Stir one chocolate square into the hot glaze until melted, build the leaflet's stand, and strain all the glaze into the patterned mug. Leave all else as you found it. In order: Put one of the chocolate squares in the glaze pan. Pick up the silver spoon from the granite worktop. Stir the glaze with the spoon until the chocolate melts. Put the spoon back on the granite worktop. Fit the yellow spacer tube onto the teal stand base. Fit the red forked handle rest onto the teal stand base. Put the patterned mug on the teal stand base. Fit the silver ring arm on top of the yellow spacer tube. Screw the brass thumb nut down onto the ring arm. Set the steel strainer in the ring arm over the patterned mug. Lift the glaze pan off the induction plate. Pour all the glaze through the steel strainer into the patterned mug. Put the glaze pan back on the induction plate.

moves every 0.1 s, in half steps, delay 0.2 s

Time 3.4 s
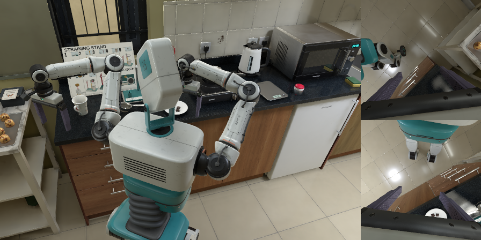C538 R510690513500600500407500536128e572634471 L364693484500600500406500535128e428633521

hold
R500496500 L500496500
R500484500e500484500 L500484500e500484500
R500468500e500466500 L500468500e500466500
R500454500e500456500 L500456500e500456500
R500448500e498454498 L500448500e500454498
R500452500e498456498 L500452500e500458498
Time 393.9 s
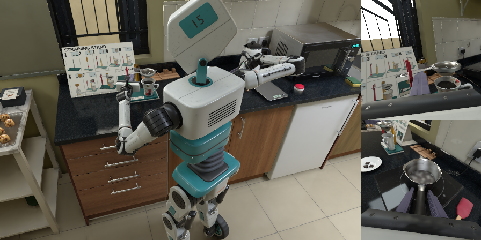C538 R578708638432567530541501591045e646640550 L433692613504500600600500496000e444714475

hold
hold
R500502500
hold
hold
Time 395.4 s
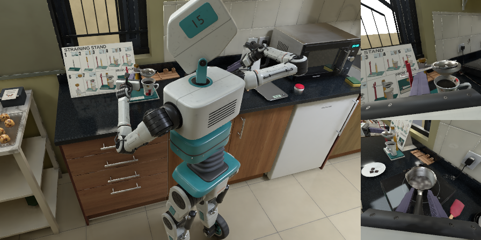C538 R580692637432567530541501591045e647637545 L433692613504508600600501496000e443713476

R500462500 L498496500516500500500
R500482502 L500500500496500499500
R500494500 L500504498480500501500
L502500500496500501500
L500496502516500500500
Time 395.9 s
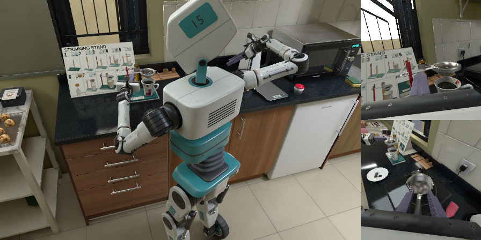C538 R581680637432567530541501591045e647634544 L433691613505500600600500495000e443713475

L498502500502500500500
L495502497482498501500
L500498500496500501500
L500498502518500499500
L498502500504500499500
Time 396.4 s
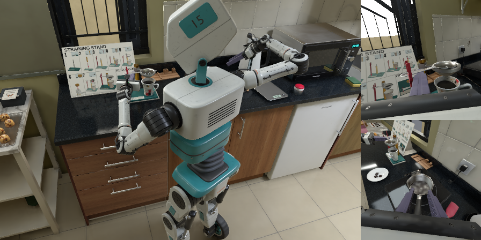C538 R581680636432567530541501591045e647634544 L433691613504504600600500496000e444714476

L497504496482500501500
L502498500496500501500
L500496502518498499500
L498504500504498499500
L498504498482500501500
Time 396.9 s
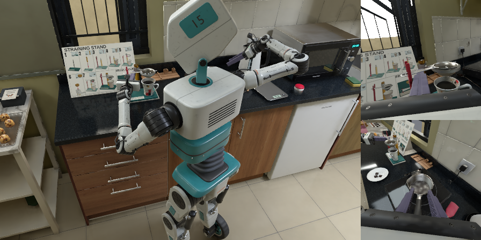C538 R581680636432567530541501591045e647634544 L434691613505500600600501495000e444714476

L500498500496500501500
L500494502518500499500
L498504500504500499500
L497504496484500500500
L502498498496500499500
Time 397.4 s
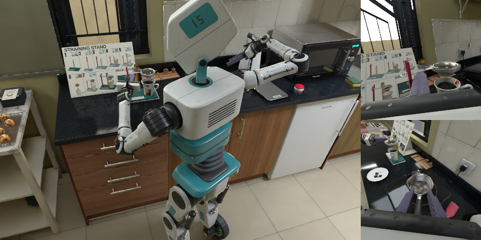C538 R581680636432567530541501591045e647634544 L433692613504497600600501496000e444714475

L500494502516500500500
L498504502504500499500
L496504499484500500500
L502498498496500501500
L500494502518500499500
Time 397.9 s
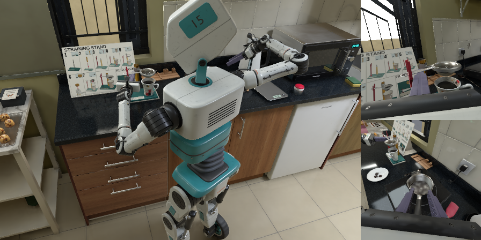C538 R581680636432567530541501591045e647634544 L433692613505501600600500495000e444714475

L498504500504500499500
L495504497482498501500
L502500500496498501500
L500496502518500499500
L498502500502500500500
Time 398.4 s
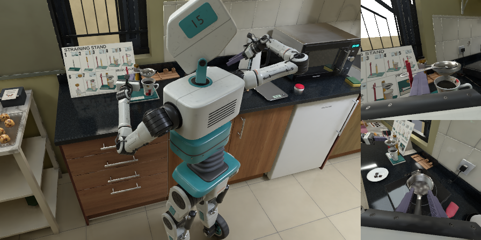C538 R581680636432567530541501591045e647634544 L433691613504503600600500496000e444714476

L495504497482500501500
L502500500496500501500
L500496502518500499500
L498502500504500499500
L497504496482498501500
